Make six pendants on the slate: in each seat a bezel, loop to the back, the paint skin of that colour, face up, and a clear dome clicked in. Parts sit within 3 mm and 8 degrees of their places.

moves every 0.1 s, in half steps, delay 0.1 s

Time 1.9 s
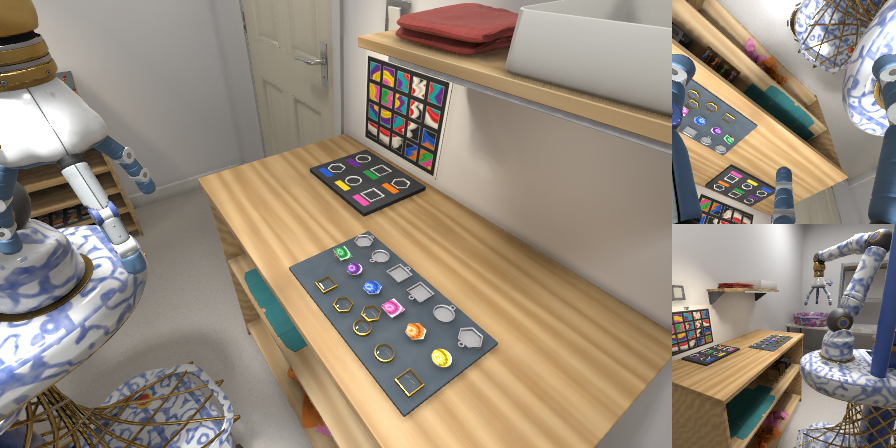C539 R434558322500600500426500567142t500418647i571541647m429541647e353497322

hold
R500506500
R500518500e500518500
R500534500e500536500
R500548500e500546500
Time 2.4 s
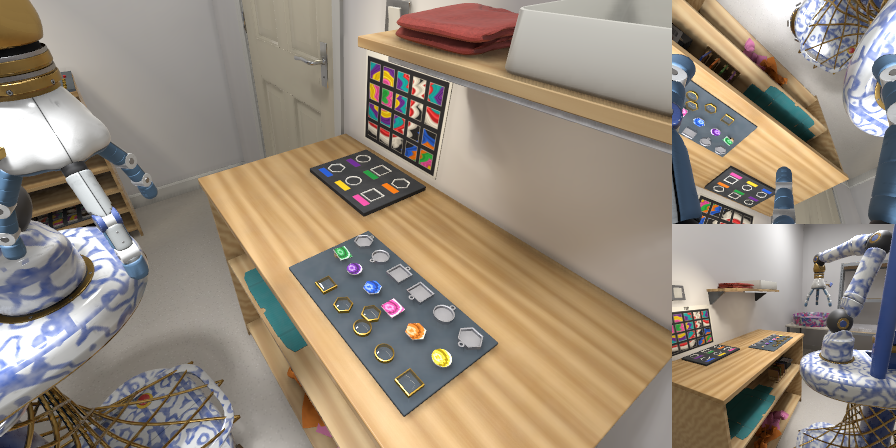C539 R434562322500600500426500567142t500418647i571541647m429541647e353500322

R500550500e500544500
R500548500e500544500
R500542500e500544500
R500532500e500544500
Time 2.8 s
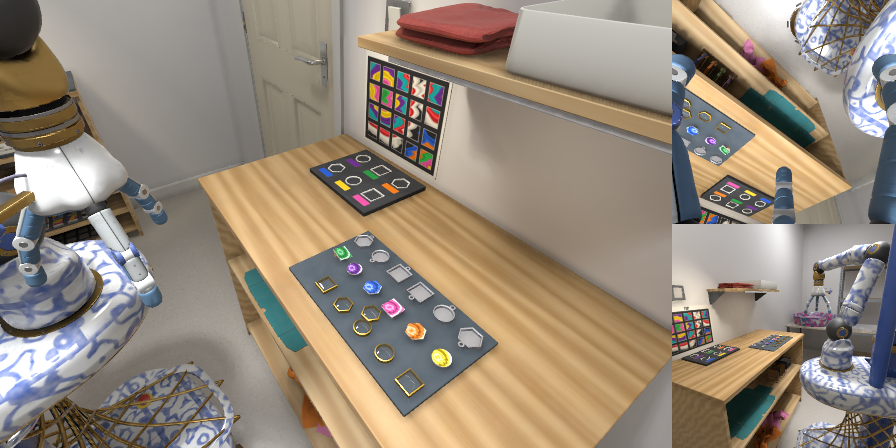C539 R434572322500600500426500567142t500418647i571541647m429541647e353507322

Re500526500
hold
hold
hold
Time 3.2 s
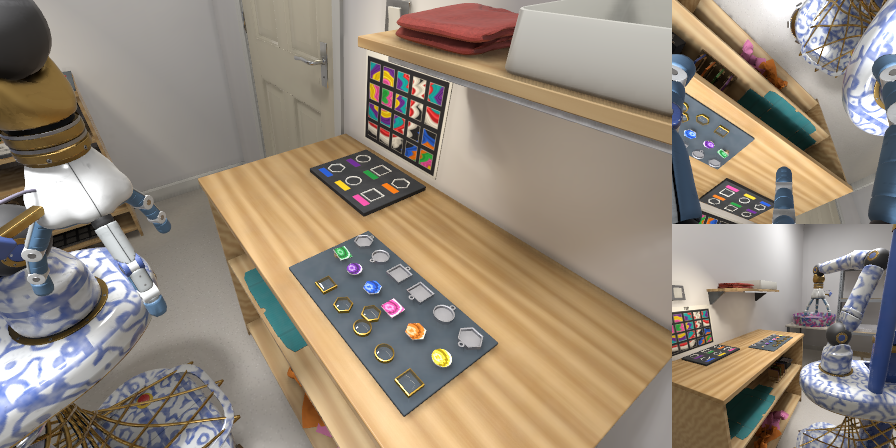C539 R434574322500600500426500567142t500418647i571541647m429541647e353513322

hold
hold
B505501496
B514502490
B524503483
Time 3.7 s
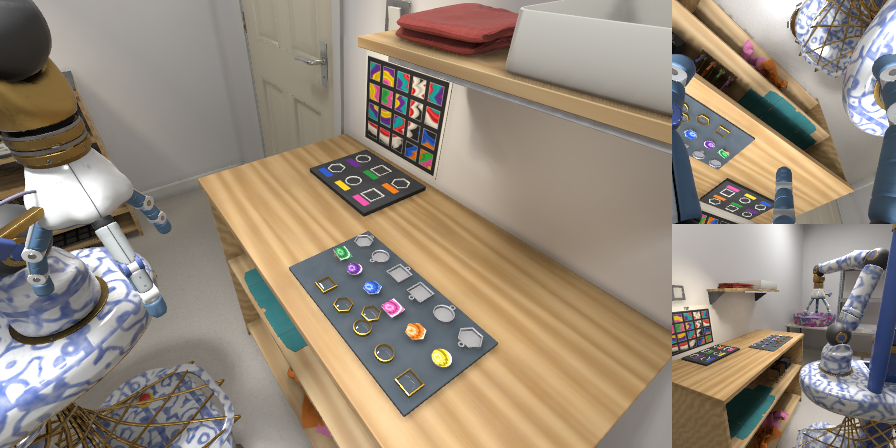C539 R435574323500600501426500568142t500418647i571541647m429541647e354513324

B532503477
B540504471
B546505467
B550505464
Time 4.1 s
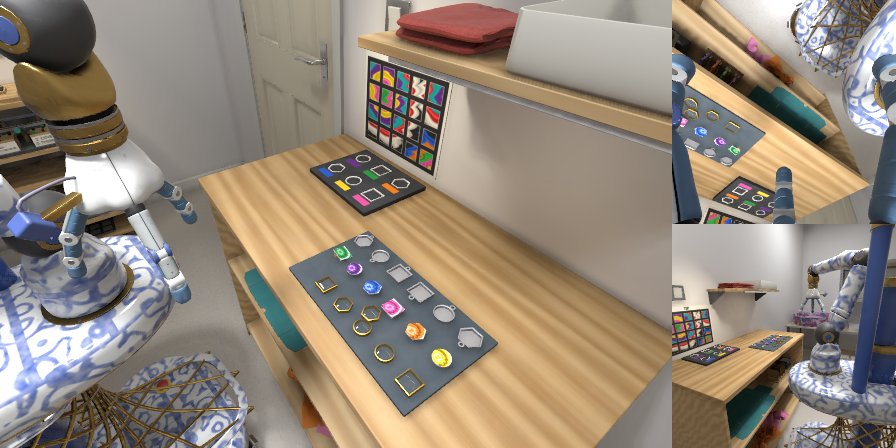C539 R442574330500600500432500573142t500418647i571541647m429541647e362513337

B550505463
B550505464
B547505466
B543504469
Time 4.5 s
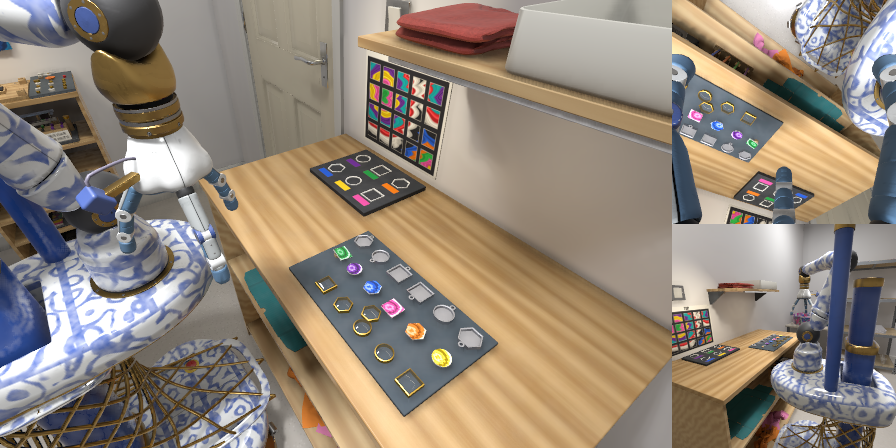C539 R453574338500600500440500580142t500418647i571541647m429541647e374513354

B536503474
B528503479
R500500500 B519503486
B509501494
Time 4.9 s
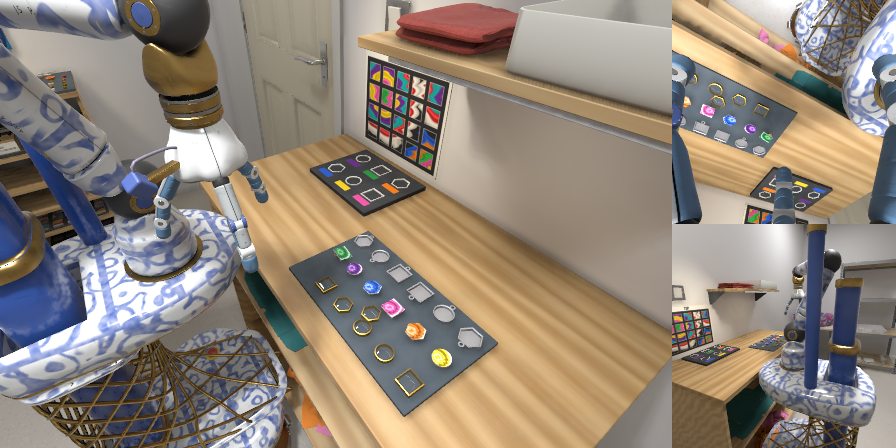C539 R460574342500600500445500584142t500418647i571541647m429541647e381513361

hold
hold
hold
hold
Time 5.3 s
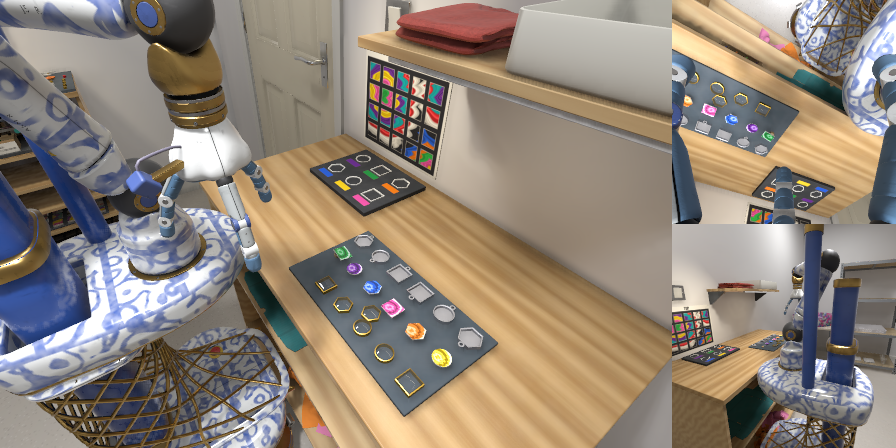C539 R460574342500600500445500584142t500418647i571541647m429541647e382513363

hold
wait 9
R509504499500502500500t500502500i499499500m501499500
R517510500t500507500i494497500m506497500
R528514500500504500500t500512500i490494500m510494500
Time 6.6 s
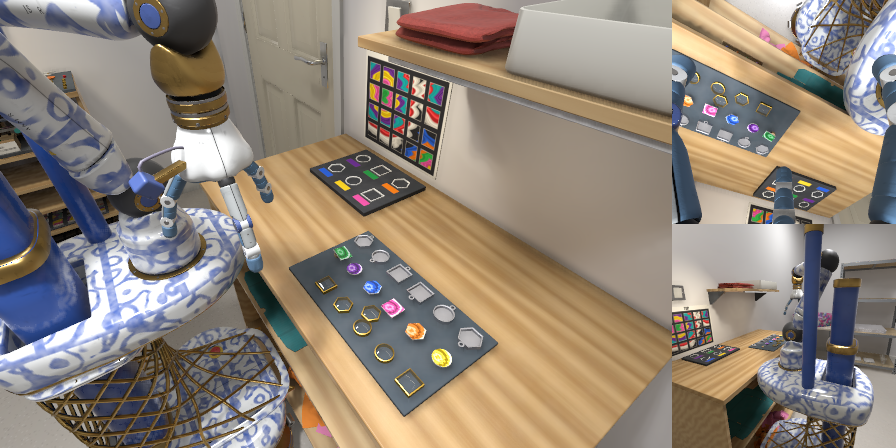C539 R462575342500600500446500584142t500421647i569540647m431540647e384512363

R534518500500506500500t500511500i490495500m510495500
R543522499500506500500t500509500i491495500m509495500
R550528498500508500500t500506500i491495500m509495500
R556532498500510500500t500505500i491494500m509494500
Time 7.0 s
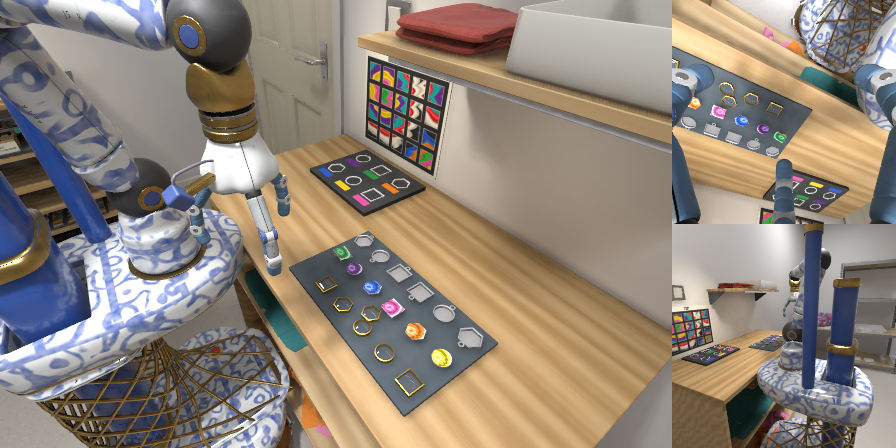C539 R469579342499600501449499586118t500433647i558534647m442534647e391510366

R563534498499510497500t500505500i491495500m509495500e574488526
R567534498499510497500t500506500i491495500m509495500e558504482
R570536497499512497500t500507500i491495500m509495500e549520439
R574540496499512497500t500508500i490494500m509494500
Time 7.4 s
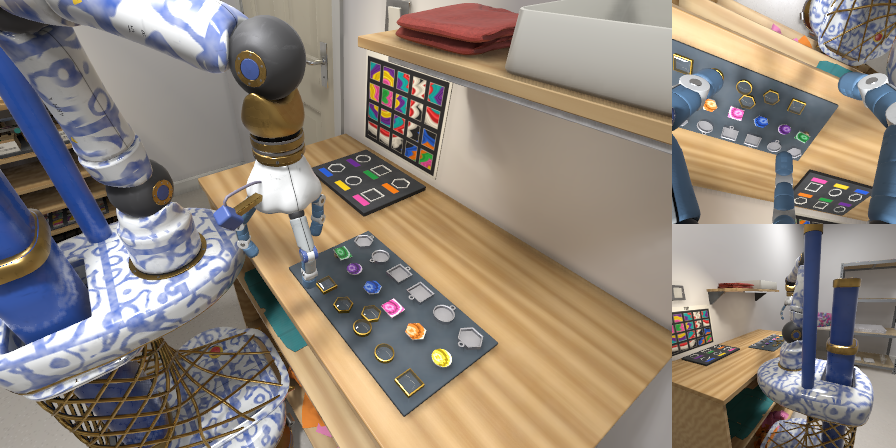C539 R484588341500600501457499590094t500441647i546527647m454527647e408510364

R574540498498512499500t500508500i490494497m510494497
R571542499500512500500t500508500i490494493m510494493
R572542497501512498500t500508500i490494489m510494489
R572540497499510497500t500509498i490494488m510494488
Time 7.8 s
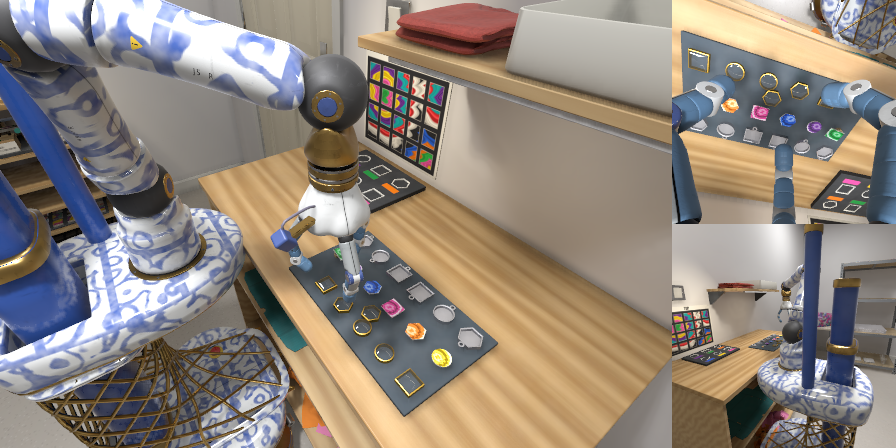C539 R499596340499600501465499594067t500451647i533519641m467519641e421517351

R571540499498510499500t500511493i497498494m504498494
R571542499498512499500t500512489i497498496m503498496
R571542499501512498500t500512488
R571540499501512498500t500515494i489494494m510494494e566542489
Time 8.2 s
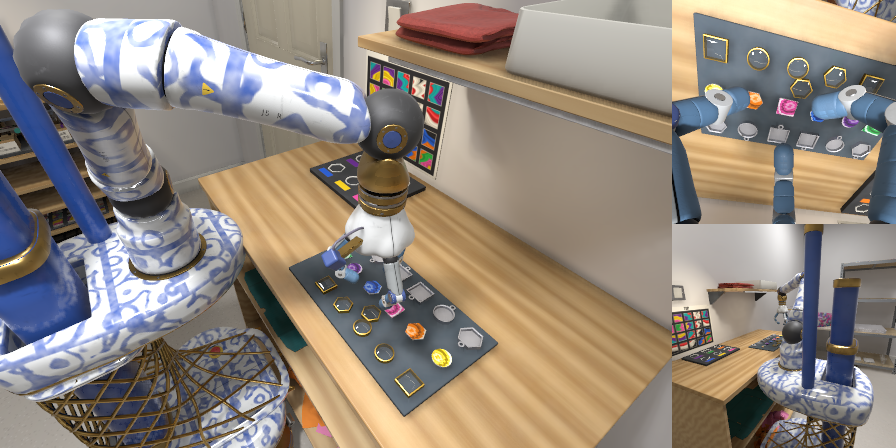C539 R512604340499600500472500596050t500464639i528516634m472516634e432524345

R572540497499512497500t500498501i499500499m501500499
R572540497499512497500t500498500
R572540497499512497500t500498497
R572542497500512500500t500509495i489493494m511494494e567564493
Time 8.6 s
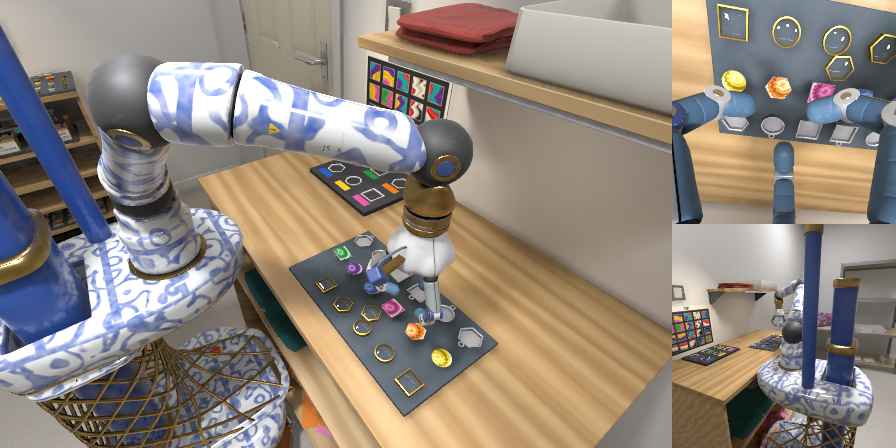C539 R529613339500600500481500598045t500468635i525515632m475515632e449536343

R571542499500512500500t500499501i501500501m499500501e565568497
R567540498499512497500t500500499i499499500m501499500e562568500
R563536498499510497500t500497500i507504504m493504504e557568507
R556532498499510497500i504503502e553564512
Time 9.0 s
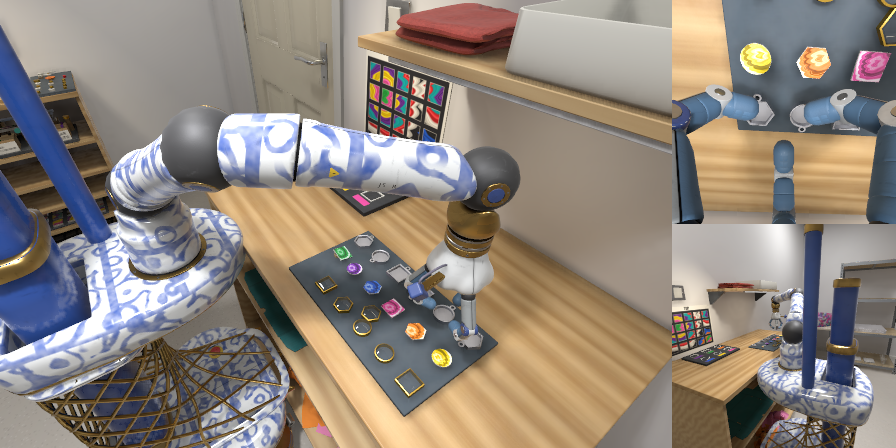C539 R543621338500600500489500599040t500470633i523513632m477513632e463551344

R550530498500508500500i503502501m497502501e547556522
R539524498500506500500
R530522499498506499500
R517520500
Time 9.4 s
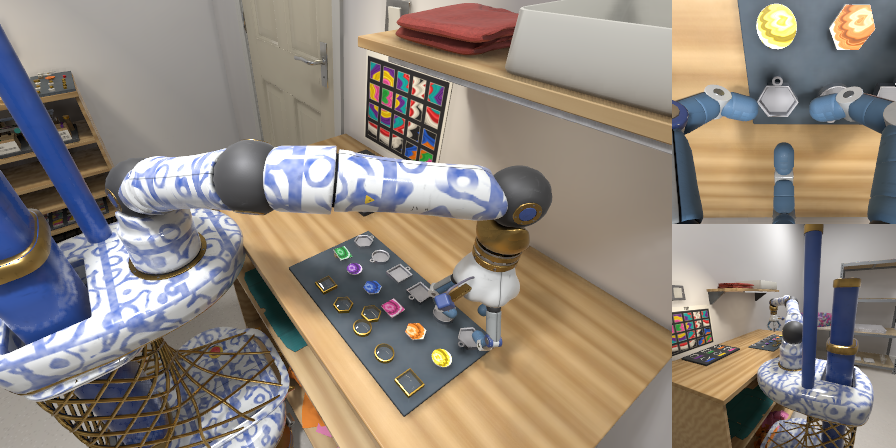C539 R552626338499600500494500600045t500470633i526515633m474515633e472561348

R506518500
hold
R501502498
hold
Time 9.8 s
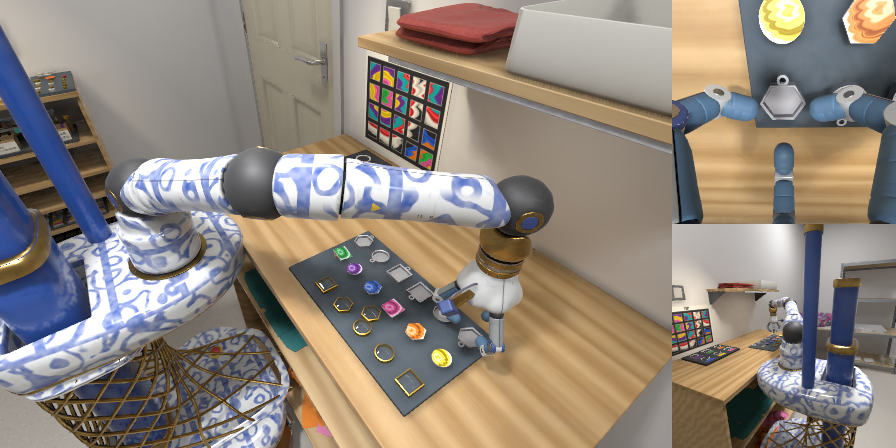C539 R553628338500600499495501600045t500469633i526515633m474515633e473562349

R500500500
R500504500
R500520500501498498500
R500536500
R500532500
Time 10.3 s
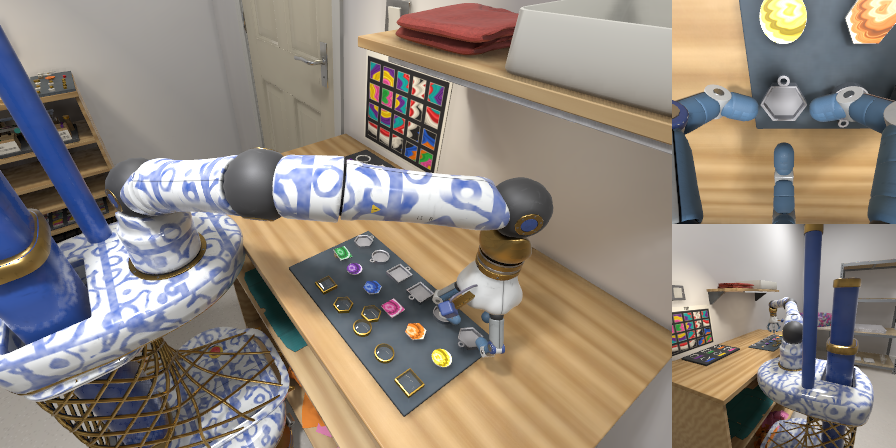C539 R553630338500600500494500600045t500469633i526515633m474515633e472563348

R500520500
R500512500
R500508500
R500504500
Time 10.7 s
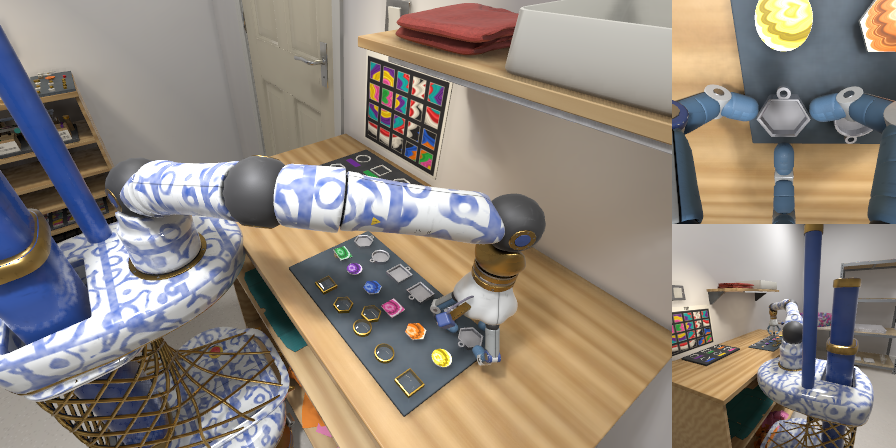C539 R553635338500600500494500600045t500469633i526515633m474515633e472565347

hold
hold
hold
Rt500504500i495497500m505497500
Rt500509500i491495500m509495500
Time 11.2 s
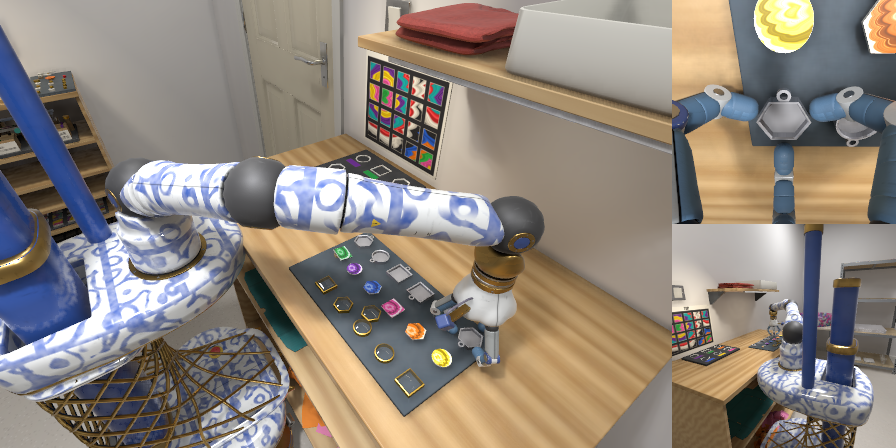C539 R553636338500600500494500600043t500470633i526515633m474515633e472565347

Rt500506500i496497500m506497500
Rt500504500i496497500m504497500
Rt500500499i498499499m502499499
Rt500502498i495497497m505497497
hold
Rt500503498i494497497m505497497
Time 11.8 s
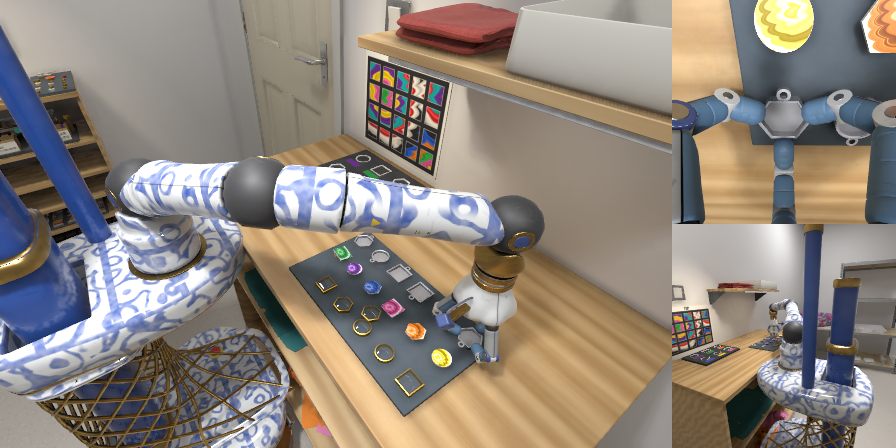C539 R553636338500600500494500600032t500475632i520512632m480512632e472565347

Rt500504498m506497497
Ri493496497m507496497
Rt500505498i492496496m507496496
R500492500m508495496
R500474500t500506497i491495495m509495495
R490458515500510500500
R474454539500526500500
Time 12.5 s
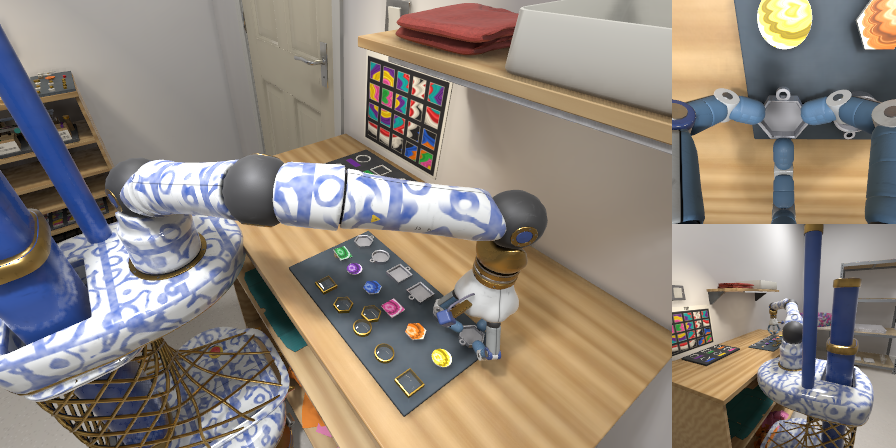C539 R552631339500600500497500600032t500475632i520511632m480511633e471562347

R461462564500544500500
R447478587502558501500e459422506
R440490601502566501500e461424513
R438496607502568501500e465440512
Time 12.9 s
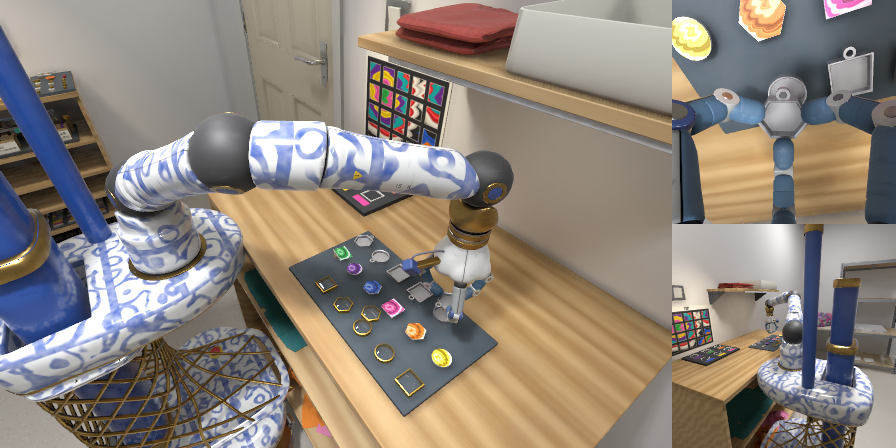C539 R543626356501600499534500594032t500475632i520511632m480511633e463546348

R440498608502570501500
R442500606504570501500
R443500609504570501500
R445500610502568501500
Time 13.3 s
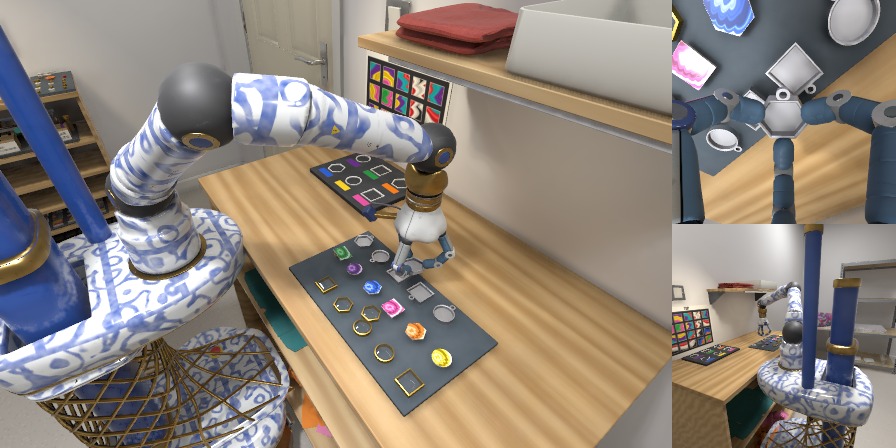C539 R531626378501600500576500565032t500475632i520511632m480511633e458535354

R446498612501568503500
R449498611501570503500e496470550
R452500610502570501500e497474552
R453500611502568501500e499478553
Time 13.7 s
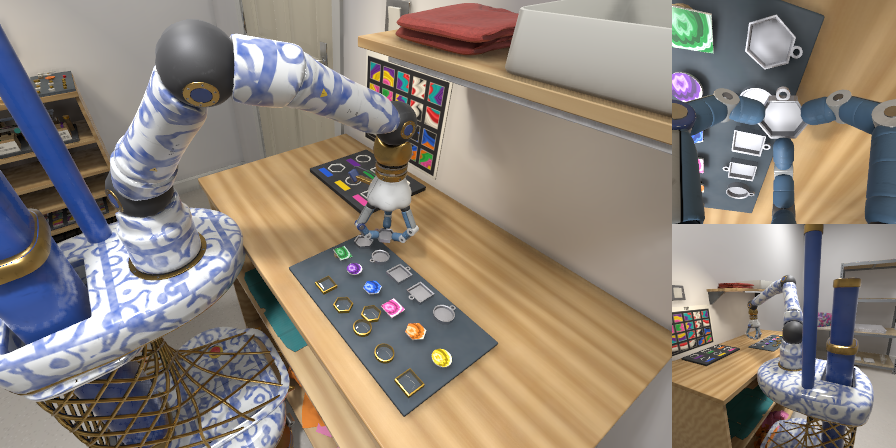C539 R520626401500600499598500520032t500475632i520511632m480511633e456527366

R455498613502568501500e503486553
R456498614502570501500e505490555
R459500613502570501500e510496553
R461500614502570501500e515504551
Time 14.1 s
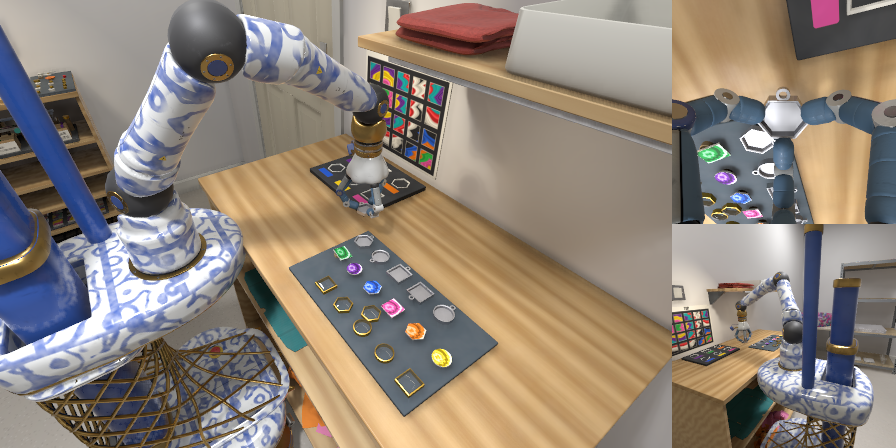C539 R511626425500600499596500471032t500475632i520511632m480511633e457525378

R460500615502570501500e520510548
R463498614502568501500e524516550
R465498615503570499500e531526548
R467500616500570500500e534532551
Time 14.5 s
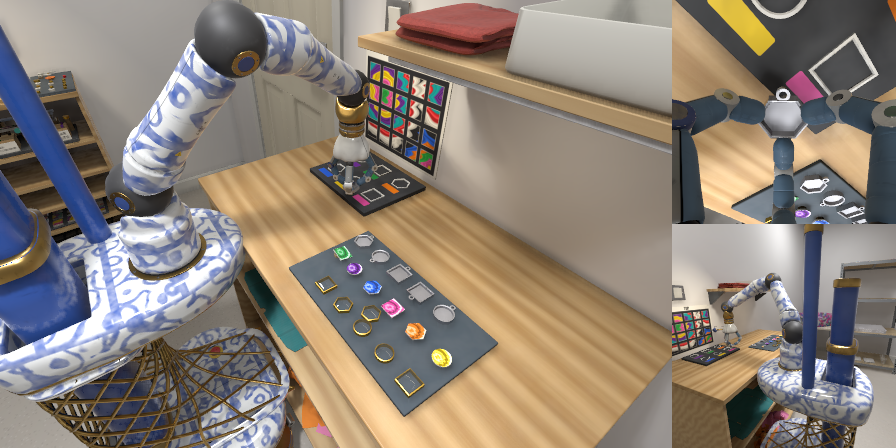C539 R504626447500600500574500433032t500475632i520511632m480511633e461527386

R469500615502570501500e533536560
R470500617502570501500t500507497i490495495m510494495e521530574
R473500605501564498500e512526575
R477498594501554498500e509528566
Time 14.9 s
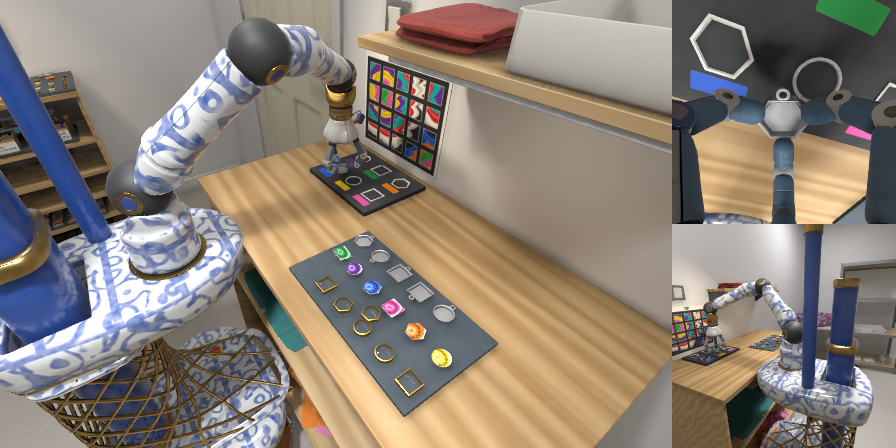C539 R498626473500600499528499404031t500475633i520511633m480511633e468535404

R484502571503542499500
R491506546502528501500
R495508524500516500500
hold
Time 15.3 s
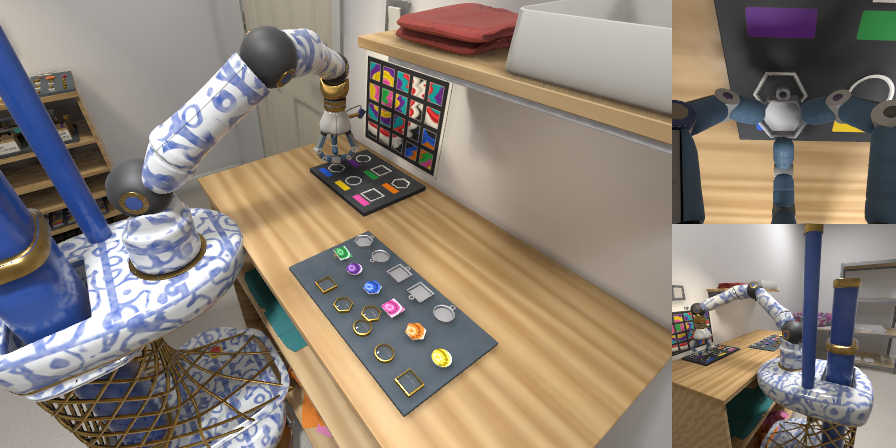C539 R496627484499600500506500400031t500475633i520511633m480511633e469539412

hold
hold
hold
R502516501502500501500
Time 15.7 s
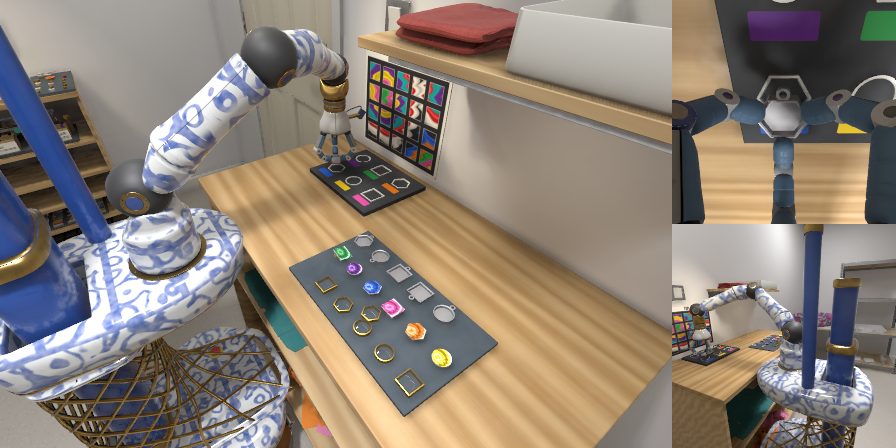C539 R496627485500600500505500400031t500475633i520511633m480511633e469539412

R504532500503500503500
R504532500
R502520501
R499512502
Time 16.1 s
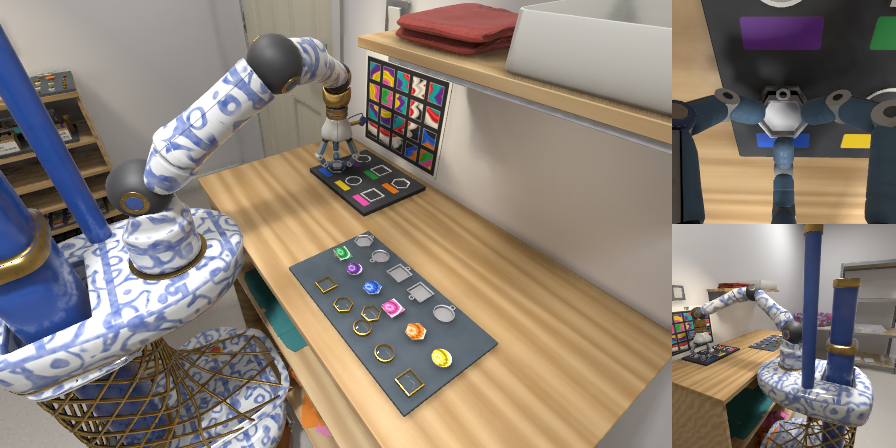C539 R496633485498600501505501400031t500475633i520511633m480511633e470542412

R500508500
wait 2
R500500500
hold
Rt500505497i493496496m507495495
Rt500502499i497498499m503498499
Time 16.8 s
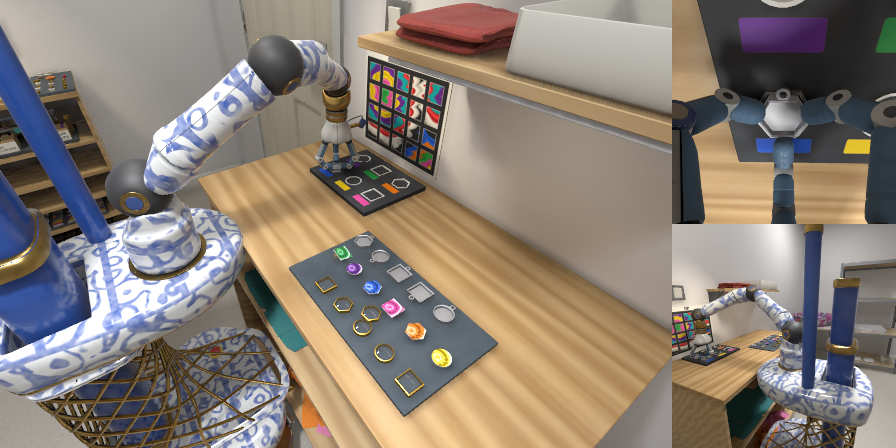C539 R496634485498600501505501400031t500475633i520511633m480511633e471543413

Rt500499500i501500500m499500500
Rt500498500i501501500m499501500
Rt500497500i502501500m498501500
Rt500496500i504502500m496503500
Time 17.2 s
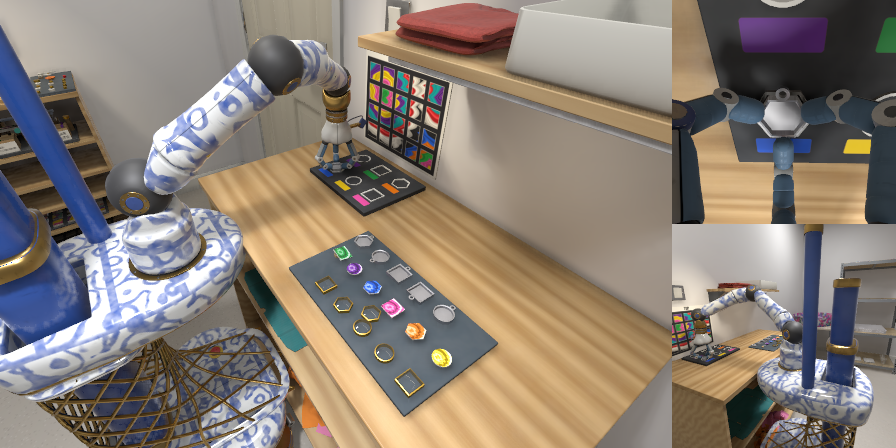C539 R496634485498600501505501400034t500474633i521512633m479512633e471543413

Rt500495500i506504500m494504500
Ri505503500
Rt500498500
hold
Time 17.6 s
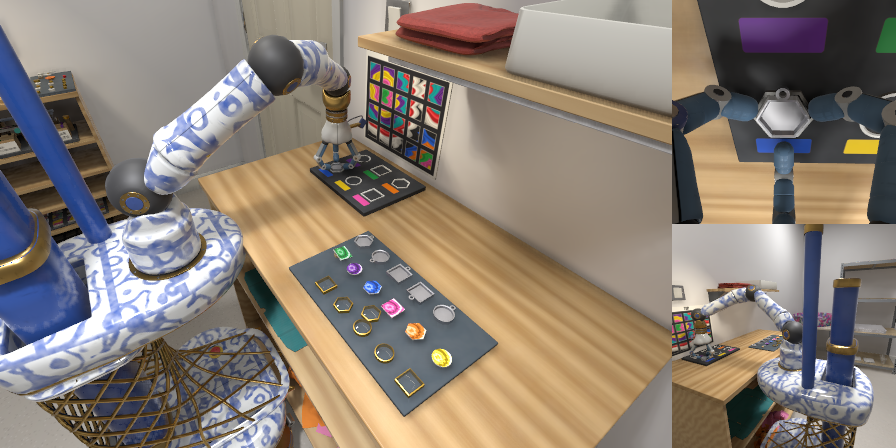C539 R496634485498600501505501400046t500469633i527515633m473516633e471543413

hold
hold
R501482498t500502500i497498500m501499500
R500466494t500504500m503498500
R503460469m503498500
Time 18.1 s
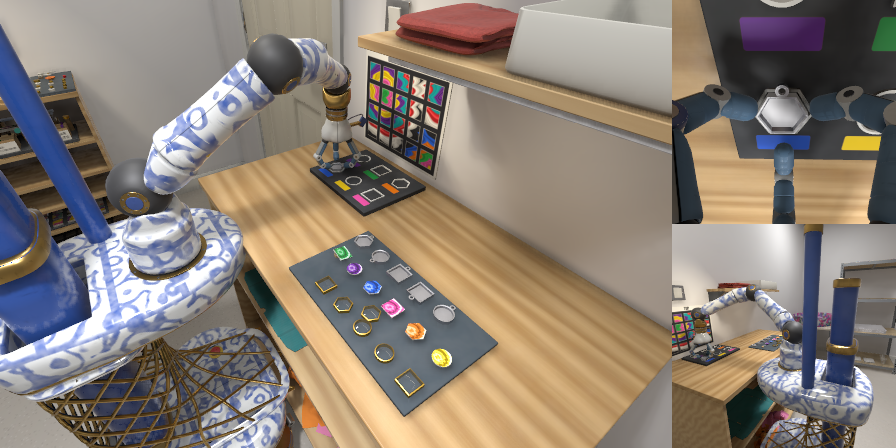C539 R496631484498600501505501400043t500470633i525514633m474515633e470541412

R509466442t500501499i497499499m504498498
R515480410t500501500i499500500m501500500
R517492393
R520498381i501500500
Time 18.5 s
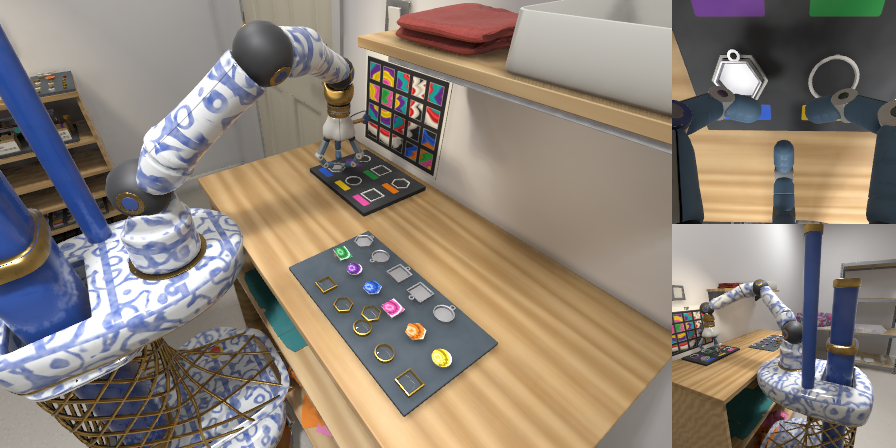C539 R499626467499600501505501400039t500472633i523514633m476514633e467534398

R519498379
R519500377498500499500
R519500377
R520500379
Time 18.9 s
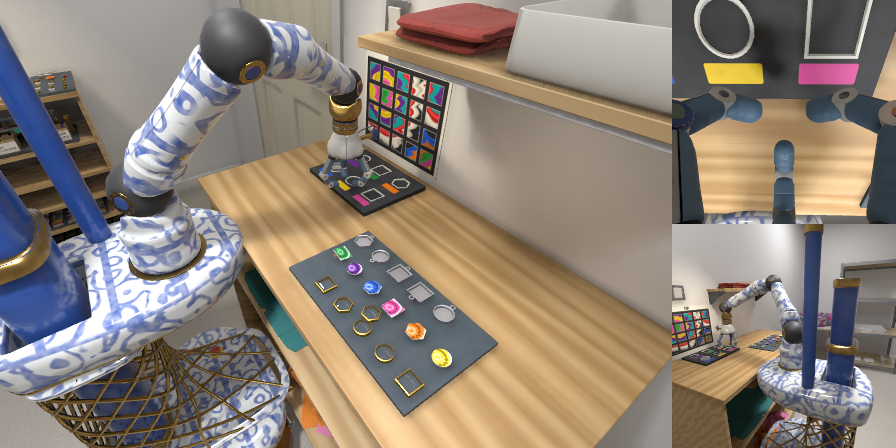C539 R502626445499600501505502400039t500473633i524513633m476514633e463529385

R521500377
R520500379
R519500379
R519500379
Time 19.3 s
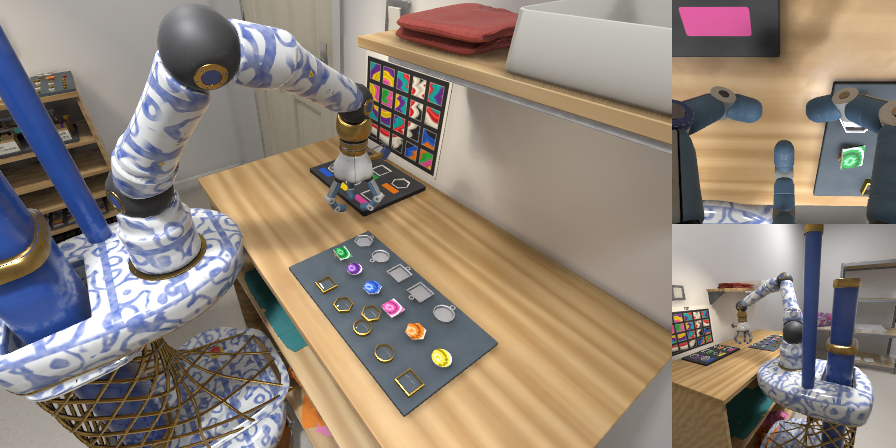C539 R506626416499600502505502400039t500473633i524513633m476514633e454526366

R520500379498500499500
R520500379
R519500379
R520500381498500499500
